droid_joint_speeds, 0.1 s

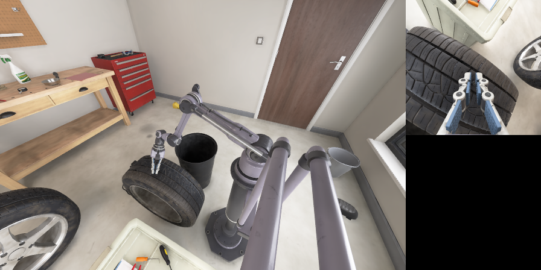R joints 4 70 153 31 92 49, 521 80 686, 0 51 -86, 80 52 31, 8. Camera 36 403 1396, 33 -69 -64, -90 -43 0

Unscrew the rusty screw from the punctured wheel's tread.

[0.01, 0.02, 0.00, 0.00, 0.00, -0.01, 0.92]
